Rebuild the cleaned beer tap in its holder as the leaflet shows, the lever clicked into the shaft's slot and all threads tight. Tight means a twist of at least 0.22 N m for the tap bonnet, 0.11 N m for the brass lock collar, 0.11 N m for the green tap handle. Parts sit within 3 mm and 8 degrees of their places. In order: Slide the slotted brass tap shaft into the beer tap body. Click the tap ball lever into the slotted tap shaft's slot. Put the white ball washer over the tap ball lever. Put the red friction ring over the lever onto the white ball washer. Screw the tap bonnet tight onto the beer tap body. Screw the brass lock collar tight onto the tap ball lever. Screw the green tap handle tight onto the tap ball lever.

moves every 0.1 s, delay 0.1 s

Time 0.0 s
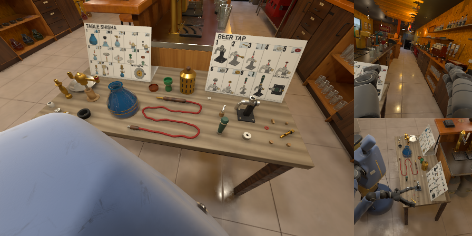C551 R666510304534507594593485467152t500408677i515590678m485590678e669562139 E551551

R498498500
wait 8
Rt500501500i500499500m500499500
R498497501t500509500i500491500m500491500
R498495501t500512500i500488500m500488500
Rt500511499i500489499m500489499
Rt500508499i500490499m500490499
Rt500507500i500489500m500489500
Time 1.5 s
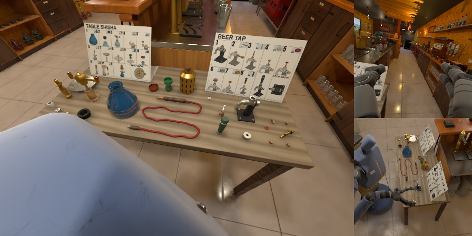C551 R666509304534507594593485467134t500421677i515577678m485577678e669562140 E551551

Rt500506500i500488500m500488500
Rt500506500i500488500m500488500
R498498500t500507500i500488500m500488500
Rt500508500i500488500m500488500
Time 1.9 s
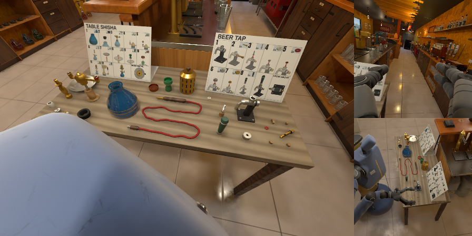C551 R666509304534507594593485467111t500429677i515563678m485563678e669562140 E551551

R497497500t500508500i500488500m500488500
R496496500t500509500i500488498m500488498
Rt500509500i500488493m500488493
Rt500510500i500488487m500488487
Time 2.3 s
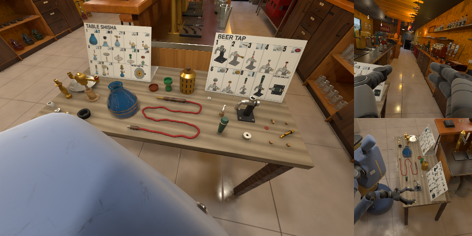C551 R665508304534507594593485467086t500439677i515548677m485548677e669561140 E551551

Rt500510500i500487485m500487485
Rt500510498i500489489m500489489
Rt500512490i500490494m500490494 B500500503
Rt500512485i500493498m500493498 B500500516
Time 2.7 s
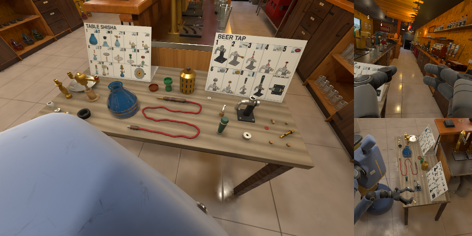C551 R665508304534507594593485467058t500452676i515532661m485532661e669561141 E551551

Rt500512485 B500500534
Rt500510491 B500500547
Rt500508496 B500500551
Rt500506499i500499500m500499500 B500500545
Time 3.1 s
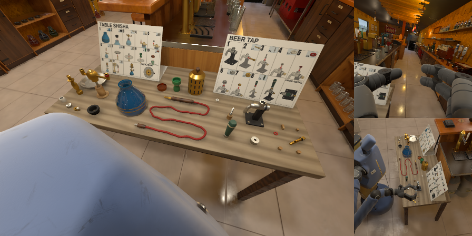C551 R665508305534507594593485467037t500467659i515526660m485526660e670562144 E551551

R498498499t500496503 B500500530
Rt500503500
hold
hold
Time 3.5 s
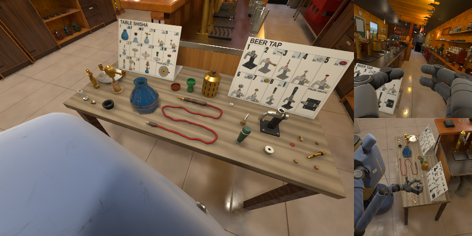C551 R665508304535507594593485467034t500469660i515526660m485526660e669561140 E551551

hold
R498499501 E499500
E485498
E457495
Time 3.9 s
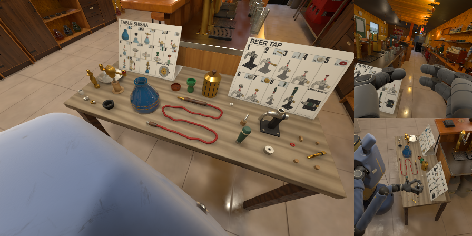C551 R665508305534507594593485467031t500473659i515526660m485526660e669561141 E551551

E422490
E390486
E371484
E368483
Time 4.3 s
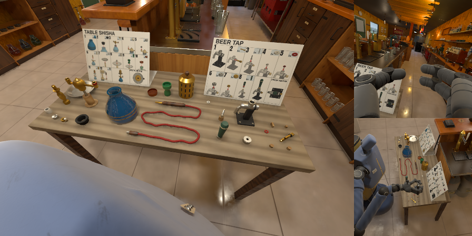C549 R632509353503507600599485498031t500473659i515526660m485526660e688562198 E533549

E381485
E410489
E446493
hold
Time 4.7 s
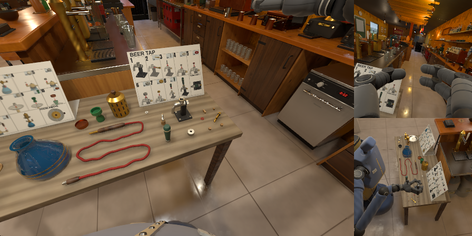C545 R559511399457507590589485544031t500473659i515526660m485526660e679564288 E505545

hold
hold
hold
hold
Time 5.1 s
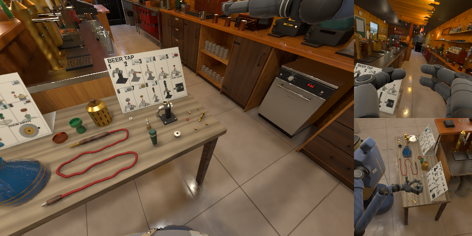C545 R549511402452507587586485549031t500473659i515526660m485526660e675564298 E502545

hold
R497508496498500500500
R495519493495500501500t500502499i500498500m500498500
R492532490491501502500t500502500
R490543487487502502500t500502499i500498499m500498499
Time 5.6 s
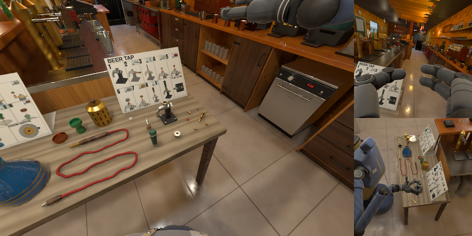C545 R548519400452512587586490549028t500474658i515524660m485524660e675565297 E502545

R488551484481503503500t500501500i500499500m500499500
R486555483474504504500t500501499i500498499m500498499
R486554484468507504500t500499501i500501501m500501501
R487552485464509503500t500500501i500500501m500500501
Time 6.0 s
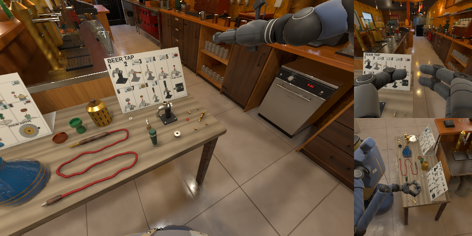C545 R543542394455537581589512544026t500475658i515523659m485523659e672561304 E502545

R490541488467510502500e476469535
R493529491473510500500
R494521493478510499500e489454514
R494520493480509499500e493448505
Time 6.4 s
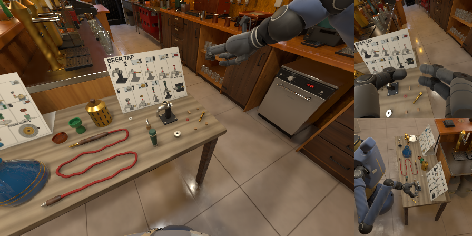C545 R540558390463565567593529523026t500475659i515524660m485524660e664547315 E502545

R495520494480509499500e493452503
R494524494480510499500e487455506
R494526495479512498500e485456508
R494525494480513498500e482460510
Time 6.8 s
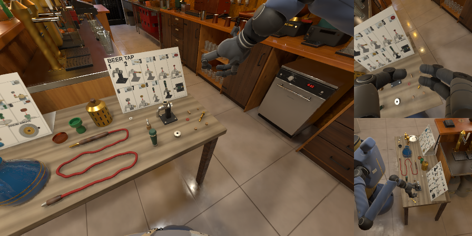C545 R538569387473582551595532500026t500475659i515523660m485523660e659527317 E502545

R494530494478514497500e477464514
R493542494474518495500e465462522
R492555493471521493500e456459526
R492561494475520491500e453460525
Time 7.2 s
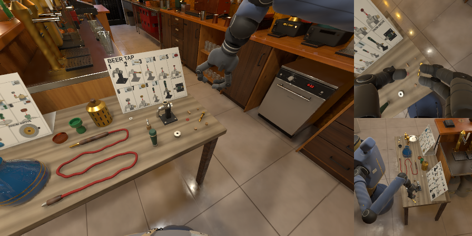C545 R536587384487596523592520466026t500475659i515523660m485523660e645510326 E502545

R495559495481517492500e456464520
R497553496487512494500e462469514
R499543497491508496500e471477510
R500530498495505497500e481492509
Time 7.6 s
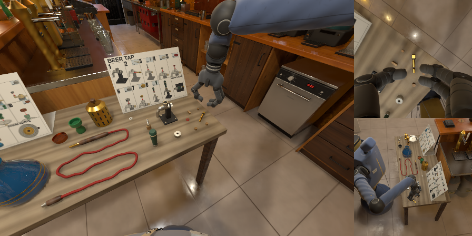C545 R535610382499600502585502447026t500475659i515523660m485523660e629497333 E502545

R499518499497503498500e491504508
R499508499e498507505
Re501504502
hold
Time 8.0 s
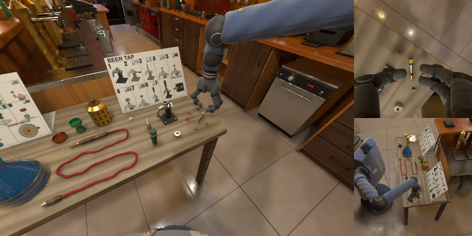C545 R535615382500600499583499444026t500475659i515523660m485523660e626497335 E502545

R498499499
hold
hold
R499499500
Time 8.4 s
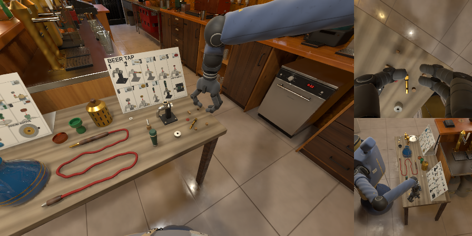C545 R535616382500600500583499445026t500475659i515523660m485523660e626497335 E502545

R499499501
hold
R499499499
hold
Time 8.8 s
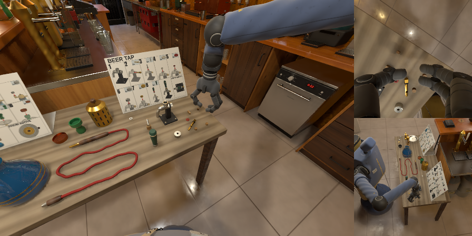C545 R535616383500600500583499445026t500475659i515523660m485523660e626498335 E502545

hold
R495500496500498500500
R490502491500495500500
R483504483501490500500
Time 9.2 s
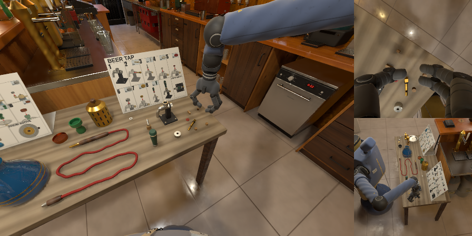C545 R533616381500600500585500447026t500475659i515523660m485523660e625498336 E502545

R478506477501486500500
R476506475500485500500
R477506476500486500500e488500507
R481505481500489501500e490500505
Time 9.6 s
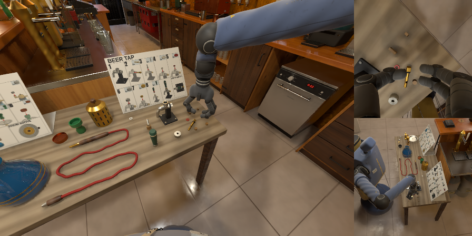C545 R524619372500600501594500465026t500475659i515523660m485523660e620497339 E502545

R486503486500492501500
R493501492499496500500
R497500496499498500500
hold
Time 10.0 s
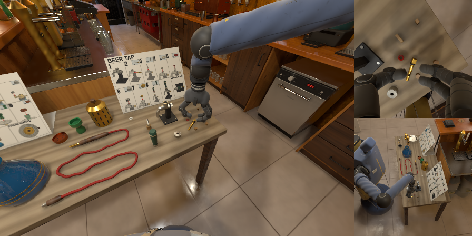C545 R520620368500600500596500473026t500475659i515523660m485523660e617497340 E502545

hold
hold
hold
R499506500
R500513500
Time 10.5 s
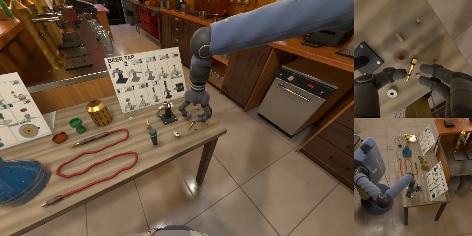C545 R520621369500600500596500473026t500475659i515523660m485523660e617498340 E502545

R500519500
R500519500
R499517499
R499511499
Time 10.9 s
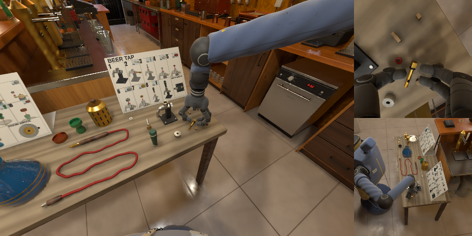C545 R521629369500600500596500473026t500475659i515523660m485523660e617503343 E502545

R499507499
R499504499
R499502499
hold
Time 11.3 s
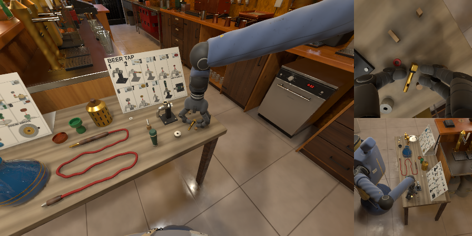C545 R521632369500600500596500473026t500475659i515523660m485523660e617505344 E502545

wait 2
R499499499
Rt500505500i500495500m500495500
hold
Ri500495500m500495500
Rt500503500i500495500m500495500
Rt500503500i500495500m500495500
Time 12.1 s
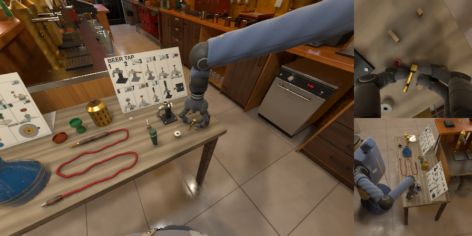C545 R521632369500600500596500473017t500479659i515518660m485518660e617505343 E502545

Rt500503500i500495500m500495500
Rt500499500i500495500m500495500
Ri500499500m500495500
Rm500495500
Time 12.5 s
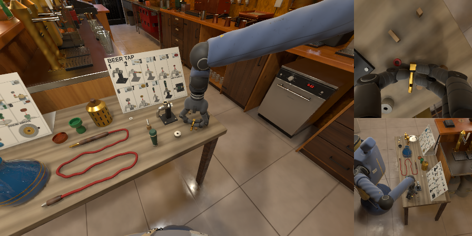C545 R521632369500600500596500473010t500481659i515514660m485513660e617505343 E502545

Rt500499500i500501500m500495500
Rt500506498i500496498m500497498
Rt500511495i500492496m500495496
Rt500514492i500489494m500493494
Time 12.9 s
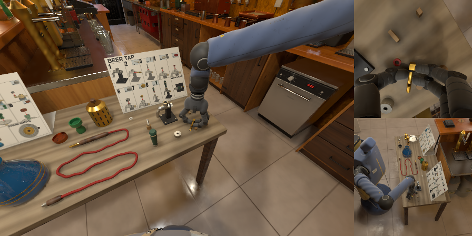C545 R521632369500600500596500473007t500481659i515513660m485509660e617505343 E502545

R499496499t500512493i500490495m500492495
R499492499t500512493i500489495m500490495
R499486500t500512494
R499480500
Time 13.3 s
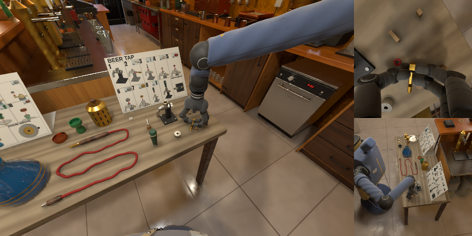C545 R521630369500600500596500473005t500483658i515512659m485508659e617503343 E502545

R498471502500504500500m500491495
R496461505500512500500
R491459515500523500500e496482494
R484467528499536501500e482477498
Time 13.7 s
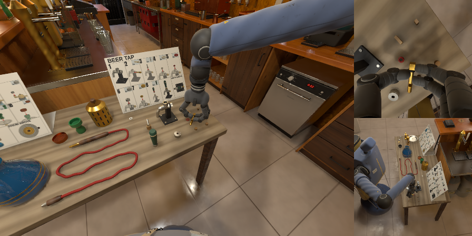C545 R520617370499600500592501462004t500483658i515512660m485508659e617496340 E502545

R480480538498539501500e474482504
R479491540498534501500e474496511
R482498534499524501500e479507513
R487500525500514500500
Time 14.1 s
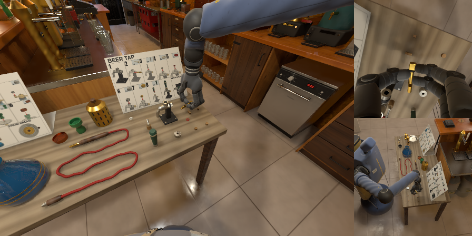C545 R512610386498600498562500422004t500483658i515512660m485508659e607492343 E502545

R492498514501506500500
R496498505
hold
hold
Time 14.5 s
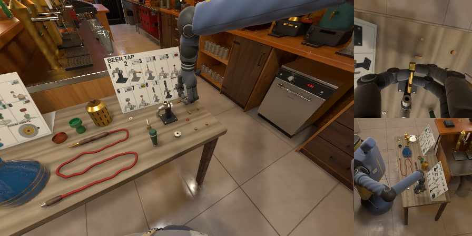C545 R510610391497600498555500417004t500483658i515512660m485508659e604493344 E502545

hold
R493500496501502502500
R488501493502504503500
R487501492502504503500
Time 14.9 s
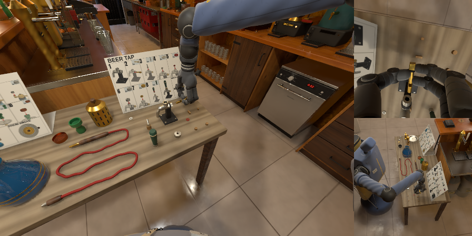C545 R508611390496600499554502416004t500483658i515512660m485508659e605494344 E502545

R489500493502502503500
R491500494501501502500
R493499496
R493498497
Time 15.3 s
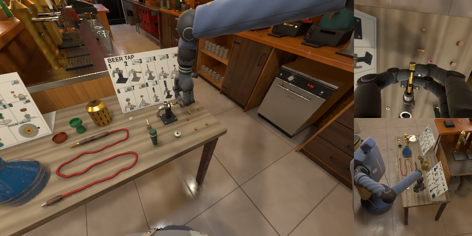C545 R504611388493600502551505414004t500483658i515512660m485508659e605496345 E502545

R494498497
R494499496
R494499496
R494499496
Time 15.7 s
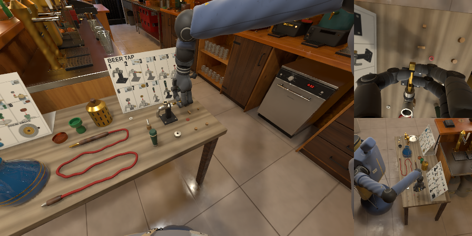C545 R502611387492600502551505414004t500483658i515512660m485508659e604496346 E502545

R494499496500500501500
R494499496499500501500
R495499497499500502500
R494500497499500502500
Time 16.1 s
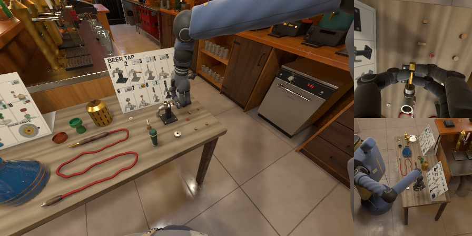C545 R500611386491600501551505414004t500483658i515512660m485508659e604496346 E502545

R495500497499500502500
hold
R498499498
hold
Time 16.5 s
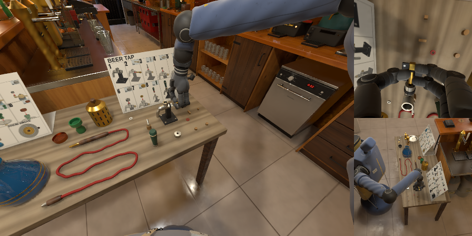C545 R498612385489599500551506414004t500483658i515512660m485508659e605498346 E502545

hold
Rt500509495i500491496m500494497
Rt500503499i500497499m500498499
Rt500499500i500501500m500501500
Rt500498500i500502500m500502500
Rt500497500i500503500m500503500
Rt500496500i500504500m500504500
Ri500505500m500508500
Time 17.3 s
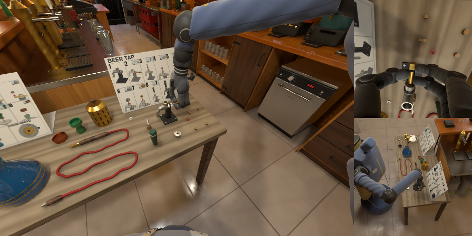C545 R498612385489599500551506414010t500480659i515514660m485511660e605498346 E502545

Rt500499500
Rt500502500i500502500
hold
R500499500500500499500t500498500i500504500m500504501
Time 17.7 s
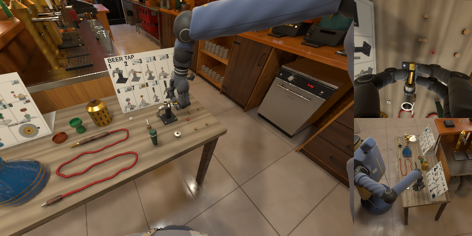C545 R498612385489599500551506414017t500479659i515519660m485518660e605498346 E502545

R505500504501498496500t500496500i500505500m500505501
R509502508502496492500
R509502508502490492500m500503500
R506500506501483494500t500502500i500499500m500499500e486489500
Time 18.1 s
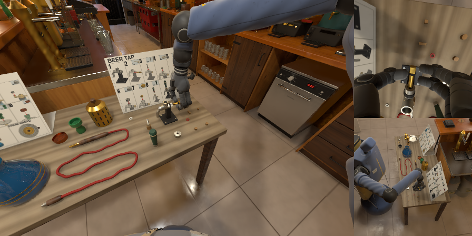C545 R501613387496600501555503417025t500476659i515523660m485523660e600495347 E502545

R504497504501480497500t500504499i500497499m500497499e491489498
R502497503500480498500t500503500i500496500m500497500
R501498501499483499500i500499499m500499499
R500498501499488499500t500501500i500497500m500497500
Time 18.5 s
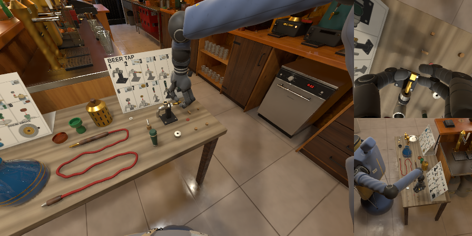C545 R503612389500600500576501435019t500479658i515520660m485521660e597491346 E502545

Rt500503500i500495500m500495500
Rt500504500
Rt500504500i500495500m500495500
Rt500503500i500495500m500495500
